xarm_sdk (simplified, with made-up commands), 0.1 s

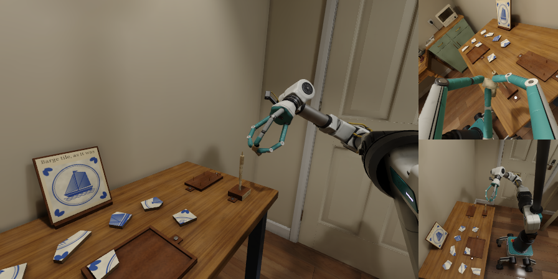R 442 -149 159, 26 80 -55, 27 -60 -75, 19, tips 0 -15 198, 14 8 198, -15 8 198. Camera 281 399 313, 50 -83 -24, -85 -52 3
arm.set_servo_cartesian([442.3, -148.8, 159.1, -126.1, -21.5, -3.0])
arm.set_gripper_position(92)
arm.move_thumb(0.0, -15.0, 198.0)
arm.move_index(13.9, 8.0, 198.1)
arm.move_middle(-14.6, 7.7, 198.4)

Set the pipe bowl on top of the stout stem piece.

arm.set_servo_cartesian([446.9, -140.5, 185.6, -114.8, -39.8, -0.3])
arm.set_gripper_position(20)
arm.move_thumb(0.0, -9.3, 196.3)
arm.move_index(2.1, 4.6, 194.1)
arm.move_middle(-1.1, 2.1, 193.5)
